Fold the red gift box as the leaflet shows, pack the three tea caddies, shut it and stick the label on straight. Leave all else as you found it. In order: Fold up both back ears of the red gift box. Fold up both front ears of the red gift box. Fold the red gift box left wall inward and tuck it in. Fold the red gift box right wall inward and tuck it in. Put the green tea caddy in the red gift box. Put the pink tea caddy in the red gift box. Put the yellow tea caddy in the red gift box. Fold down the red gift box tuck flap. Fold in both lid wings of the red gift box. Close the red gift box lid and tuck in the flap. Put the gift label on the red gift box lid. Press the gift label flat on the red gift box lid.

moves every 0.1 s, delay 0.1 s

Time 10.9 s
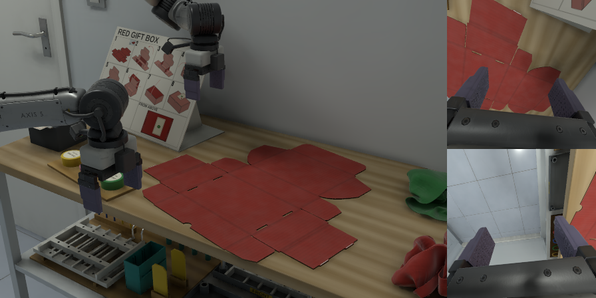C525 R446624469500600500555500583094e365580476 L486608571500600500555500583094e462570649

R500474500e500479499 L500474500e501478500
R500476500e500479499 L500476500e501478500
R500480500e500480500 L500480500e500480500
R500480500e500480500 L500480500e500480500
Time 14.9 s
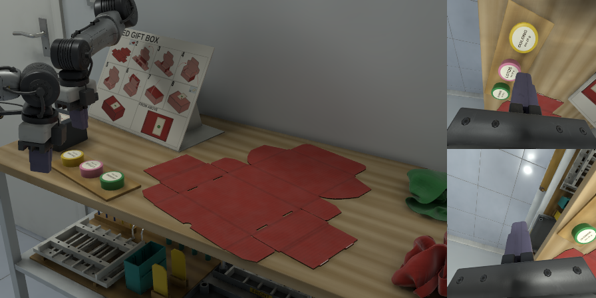C525 R405626499488599497507503600000e332564479 L409628562500600500553500585000e422571642

B536498536
B543497542
B549495548
B554493554
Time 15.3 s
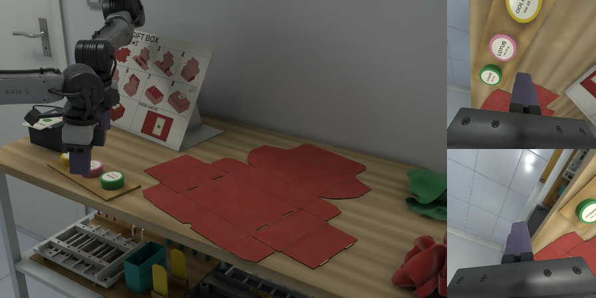C525 R428626496488599496495503600000e355564469 L425628559500600500543500590000e427571640

B559490558
B562486561
B565482564
B566479566
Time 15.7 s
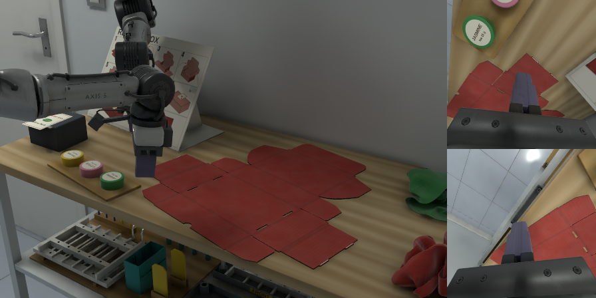C525 R462626492489599494477504597000e394564454 L448627554500600500526500597000e436571635

B567476567
B566472567
B563468566
B559467565
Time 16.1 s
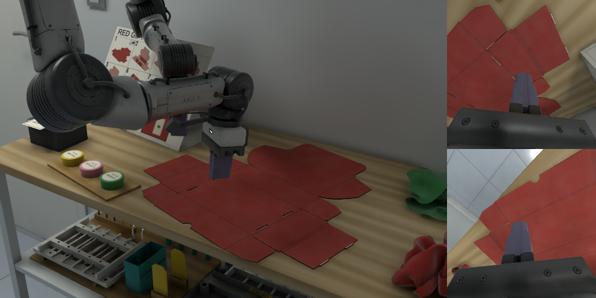C525 R504626490491599491456504590000e452564437 L476627547500600500503500600000e447571623

R499500500 B555466562
B550465559
B544466555
B538468550
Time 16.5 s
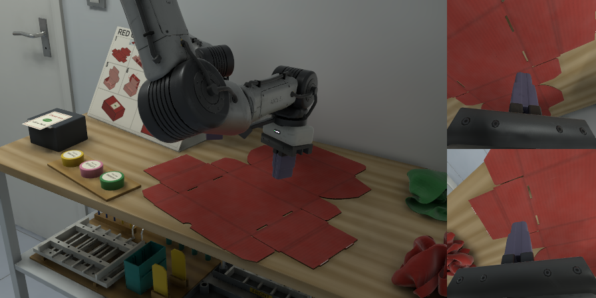C525 R533626491492599490441504580000e492564429 L496627542500600500485500599000e454571611

B533470544
B527473538
B521478531
B516483524
